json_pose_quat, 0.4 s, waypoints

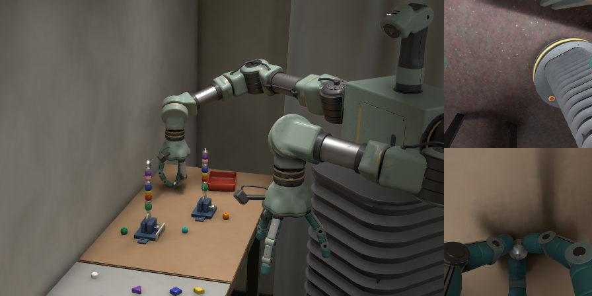R 332 -632 18, 0 0 -100, 13 -99 0, 12, tips 0 -13 146, 12 7 145, -12 6 146. L 495 170 202, 0 0 -100, 0 -100 0, 142, tips 0 82 147, 71 -41 147, -71 -41 147. Base. Camera 1225 1135 844, -49 -81 -34, -86 51 2
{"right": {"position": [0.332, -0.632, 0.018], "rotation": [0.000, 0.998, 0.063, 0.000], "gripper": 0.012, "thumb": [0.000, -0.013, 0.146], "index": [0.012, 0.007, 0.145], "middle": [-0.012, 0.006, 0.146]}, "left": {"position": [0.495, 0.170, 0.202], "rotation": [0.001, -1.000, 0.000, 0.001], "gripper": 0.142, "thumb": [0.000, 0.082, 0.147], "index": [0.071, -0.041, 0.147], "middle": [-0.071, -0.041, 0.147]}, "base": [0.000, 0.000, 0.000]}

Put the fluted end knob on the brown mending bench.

{"right": {"position": [0.333, -0.631, 0.012], "rotation": [0.001, 0.998, 0.064, 0.001], "gripper": 0.001, "thumb": [0.000, 0.000, 0.139], "index": [-0.004, -0.003, 0.135], "middle": [0.005, -0.004, 0.135]}, "left": {"rotation": [0.000, -1.000, 0.000, 0.001]}}
